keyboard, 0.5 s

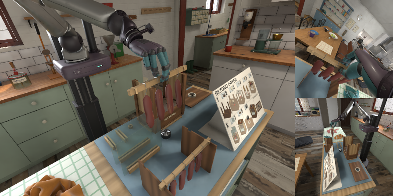R 30 176 418, 23 94 -27, 60 -35 -72, 7, tips 14 36 124, 24 57 126, 6 58 125, -10 43 56, -22 42 51. Base. Camera 597, -4 51 86, 100 8 0

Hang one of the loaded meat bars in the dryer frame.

> d9 r51 w103 i3 e1 j3 x7 thumb 1 4 -2 index -1 -2 -1 middle 1 0 -1
